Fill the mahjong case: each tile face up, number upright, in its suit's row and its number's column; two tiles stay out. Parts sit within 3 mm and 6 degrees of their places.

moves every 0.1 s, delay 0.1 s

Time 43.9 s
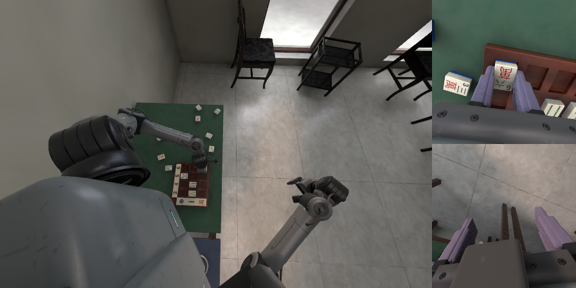C569 R597680256500600500551500414094e534641193 L482724294500600500496500400031e415627323 E559569

hold
hold
hold
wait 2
L500495500
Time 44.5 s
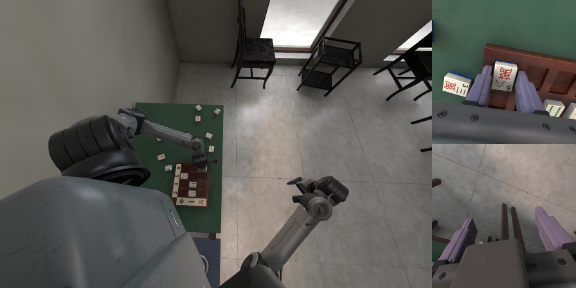C569 R597680256500600500551500414094e534641193 L482724294500600500496500400039e415627322 E559569

L500491501
L500490506500502500500
L501491512500505500512
L503493524500507500500
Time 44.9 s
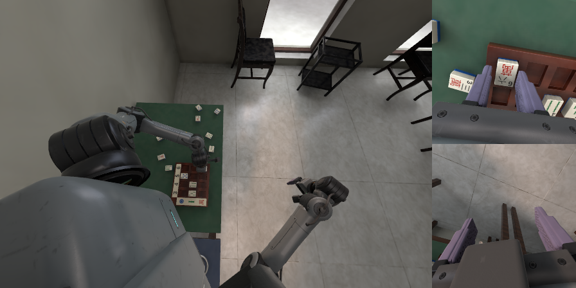C569 R597680256500600500551500414094e534641193 L482720296500600500494500400039e414626324 E559569

L505495534500509500500
L506497544500509500500
L506499549500509500500
L506500552500509500500
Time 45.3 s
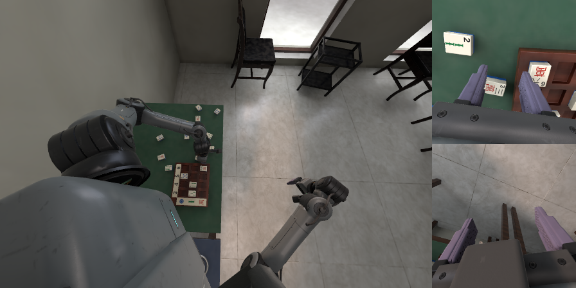C569 R597680256500600500551500414094e534641193 L484718315500600500479500402051e417620332 E559569

L507500553500509500500e506490511
L507501553500509500500e508493509
L506502551500509500500
L505503547501509500500
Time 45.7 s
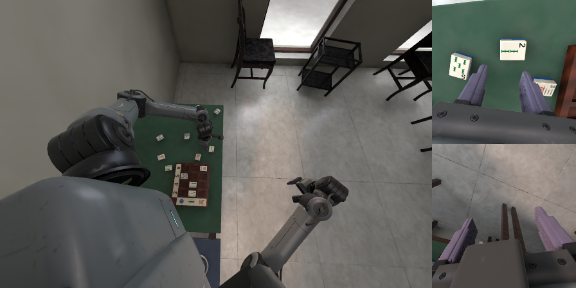C569 R597680256500600500551500414094e534641193 L487719335500600500467499406051e419617335 E559569

L505504540501509500500
L504504528500507500500
L503503518500505500500
L501502509500503500500
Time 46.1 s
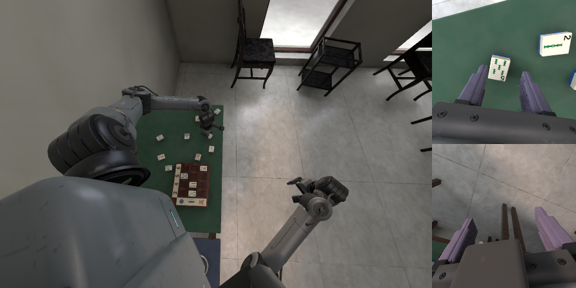C569 R597680256500600500551500414094e534641193 L489720351500600500456500410051e425615338 E559569

hold
hold
L500506499
L500512500
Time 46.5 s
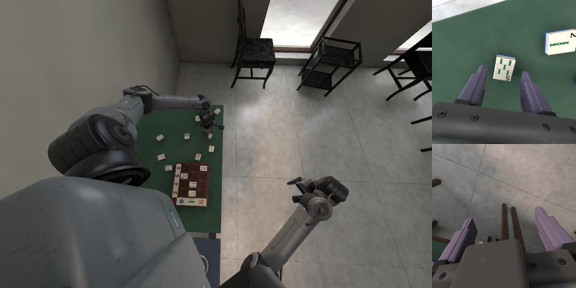C569 R597680256500600500551500414094e534641193 L489721352500600500455500411051e426615338 E559569

L500514499
L500513499500501500460
L500510500501501500460
L500507500500500500460
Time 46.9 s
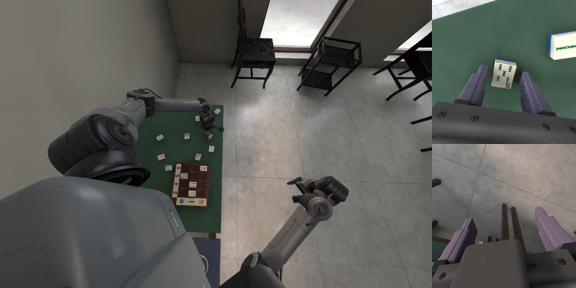C569 R597680256500600500551500414094e534641193 L489727352500600500454500411051e428618337 E559569

hold
L501501500500500499463
hold
hold
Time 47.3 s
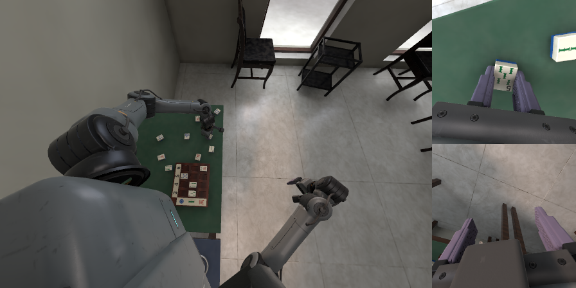C569 R597680256500600500551500414094e534641193 L489728352500600500454500411031e428619336 E559569

hold
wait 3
L500493500500498500500
L500486500500497500500
L498482496500495500500
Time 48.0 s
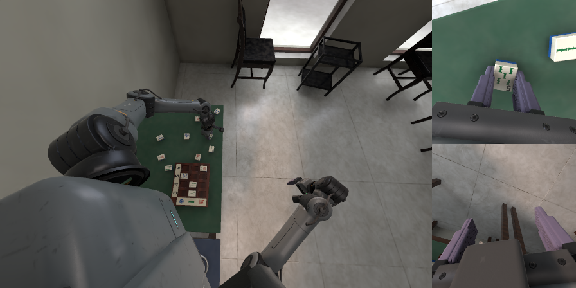C569 R597680256500600500551500414094e534641193 L489726352500600500456500410031e427618337 E559569

L496481490500494500500
L493483480500494500500
L491486471500494501500e483496498
L488490462500494500500e482498495
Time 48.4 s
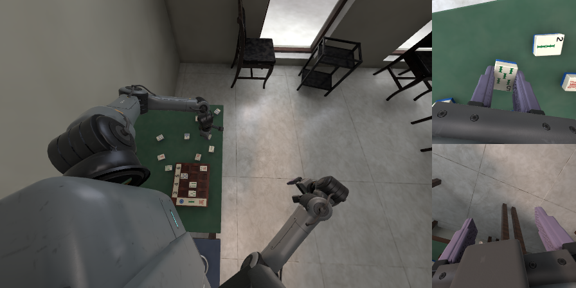C569 R597680256500600500551500414094e534641193 L487718344500600500465500406031e420614338 E559569

L487494457500494500500
L486497455500494500500
L486499455499494500500
L486500455499494500500
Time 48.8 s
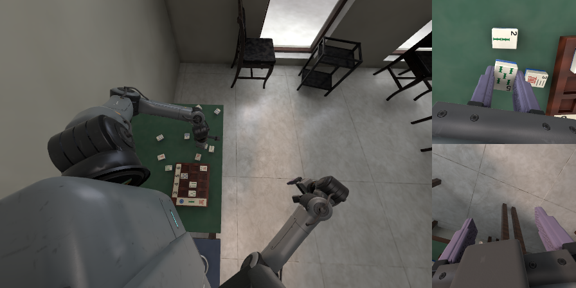C569 R597680256500600500551500414094e534641193 L481716327500600501473501404031e415613336 E559569

L485501455500494500500
L486501455500494500500
L486500455500494500500
L486501455499494500500
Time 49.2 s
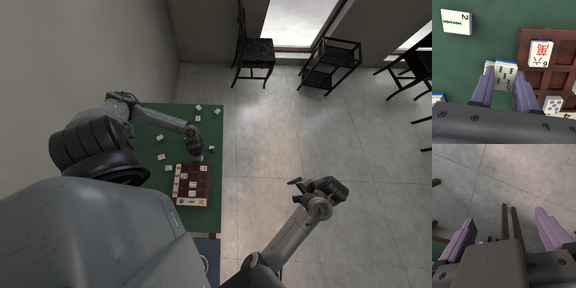C569 R597680256500600500551500414094e534641193 L474716304500600500483501401031e409616331 E559569

L486502456499494500500
L487502460500494500500
L489503465500494500500e490509484
L492503475500495500500
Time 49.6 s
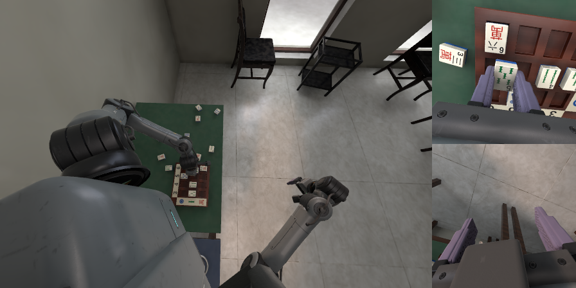C569 R597680256500600500551500414094e534641193 L469717288500600500491500400031e406618327 E559569

L495502484500496500500
L498501493
L500500498500499500500
hold
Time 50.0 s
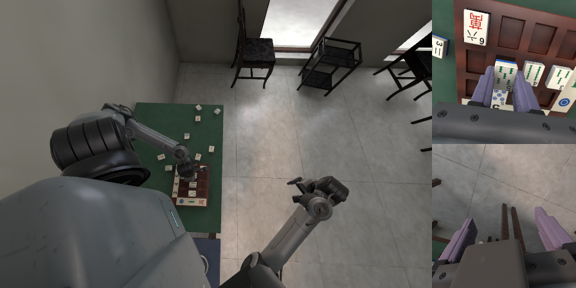C569 R597680256500600500551500414094e534641193 L467717282500600500496500400031e403620323 E559569

hold
L499506500
L499511500
L500513500
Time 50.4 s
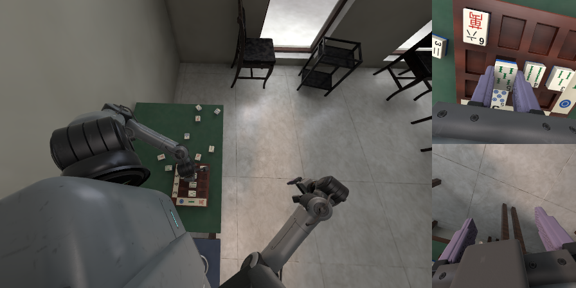C569 R597680256500600500551500414094e534641193 L467719282500600500496500400031e403621322 E559569

L500511500
L500508501
L500506500500500500510
L500503500500500500508
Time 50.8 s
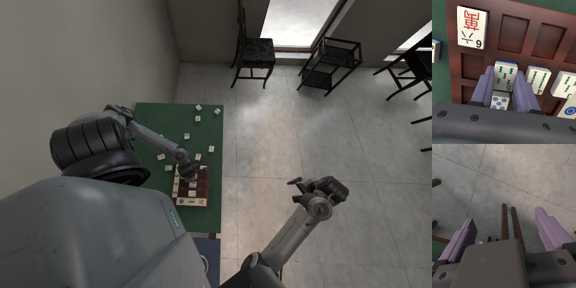C569 R597680256500600500551500414094e534641193 L467724282500600500496500400031e404622322 E559569

hold
hold
hold
hold
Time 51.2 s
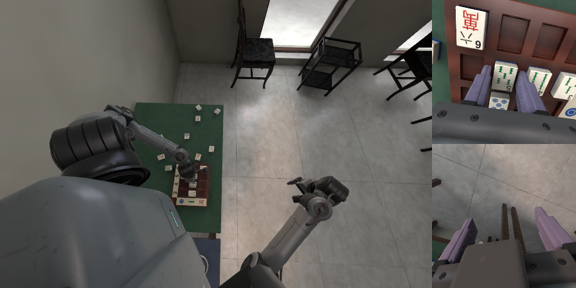C569 R597680256500600500551500414094e534641193 L467724282500600500496500400040e404622322 E559569

hold
hold
L500495500
L500491501
L501489508500495500500
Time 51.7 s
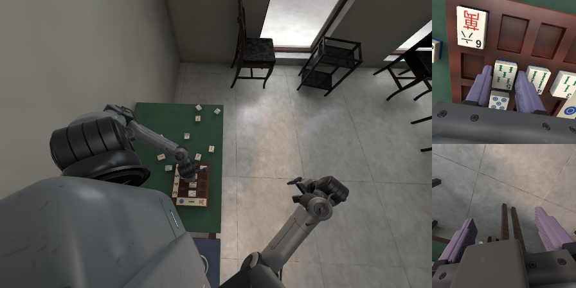C569 R597680256500600500551500414094e534641193 L467723282500600500496500400039e404621322 E559569

L503490517500490500512
L506493532500486500500
L508497544500483500500
L508501552500481500500
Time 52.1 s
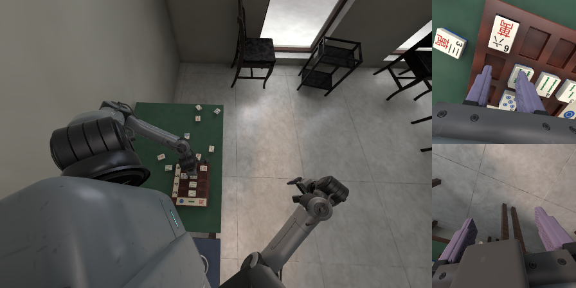C569 R597680256500600500551500414094e534641193 L469719293500600500513500401041e403619324 E559569

L508504551500481500500e503495506
L507504540500481500500
L505503525500480500500
L502502512500474500500
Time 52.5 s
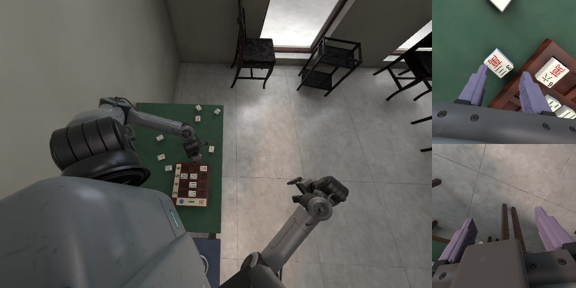C569 R597680256500600500551500414094e534641193 L472721312500600500542500409051e404617327 E559569

L500500503500468500500
L500500500500460500500
L500500499500455500500e493512482
L500500500500461500500
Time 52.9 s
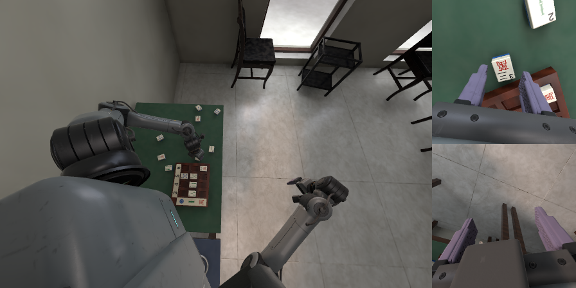C569 R597680256500600500551500414094e534641193 L472721314500600500582500443051e403619324 E559569

L500500499500471500500
L500500501501484501500
hold
L501500500500499500500
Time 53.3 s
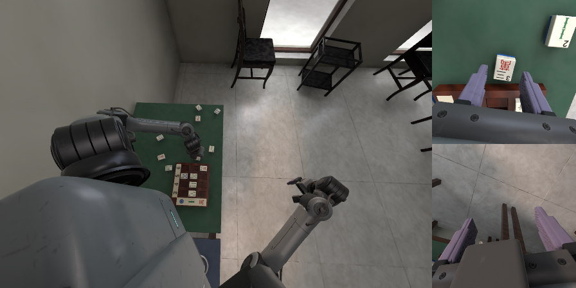C569 R597680256500600500551500414094e534641193 L472721314500600500597500477051e401622319 E559569

hold
hold
L499506500
L499512500
L500514500
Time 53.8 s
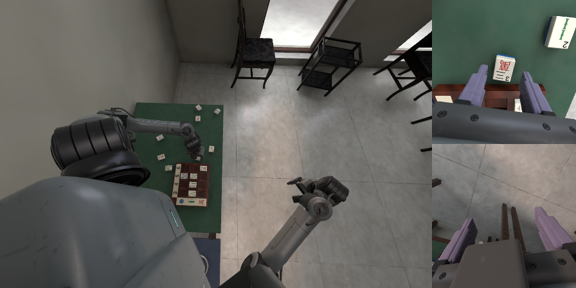C569 R597680256500600500551500414094e534641193 L472722314500600500597500477051e401623318 E559569

L500513500500501500460
L500510500500500500460
L500507500500500500460
hold
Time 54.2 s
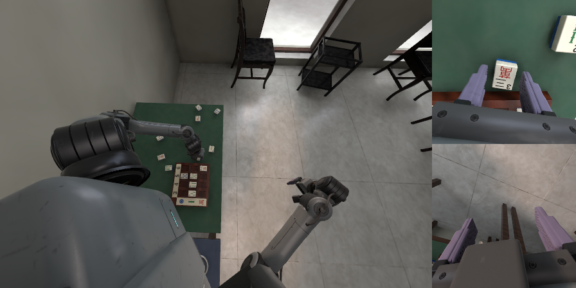C569 R597680256500600500551500414094e534641193 L472727314500600500597500477048e403625317 E559569

L500501500500500500460
hold
hold
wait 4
L499493500500504500500
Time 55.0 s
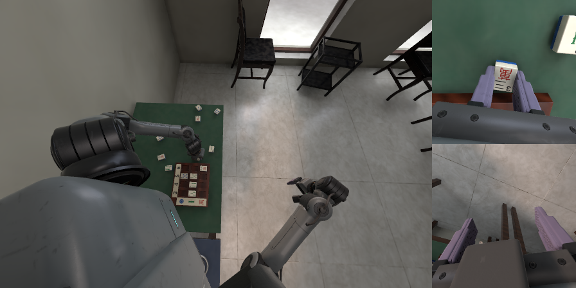C569 R597680256500600500551500414094e534641193 L472728314500600500597500477031e403625317 E559569

L499486499500509500500
L500482497500514500500
L501481492500517500500
L503483486500517500500
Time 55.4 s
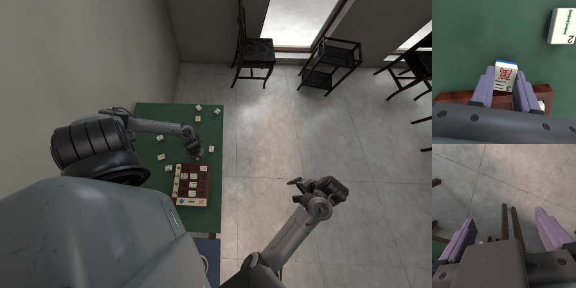C569 R597680256500600500551500414094e534641193 L472723313500600500594500465031e402622320 E559569

L504486480500517500500e501500500
L504490473500517500500
L505494469500518500500
L505497468500518500500
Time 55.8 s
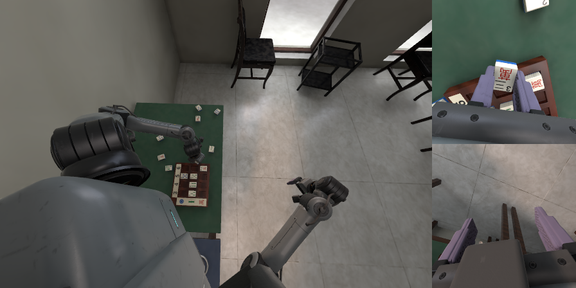C569 R597680256500600500551500414094e534641193 L473717303500600500579500438031e403622320 E559569

L505499468499517500500
L505500467499517500500
L505500467500517500500
L505500468500517500500
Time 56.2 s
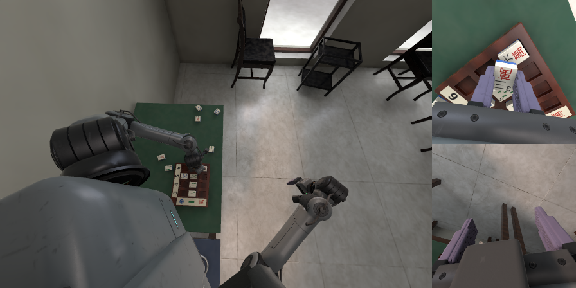C569 R597680256500600500551500414094e534641193 L475716290500600500562500422031e406626318 E559569

L505500468500517500500
L505500468500517500500
L505500468500518500500
L505501468500518500500
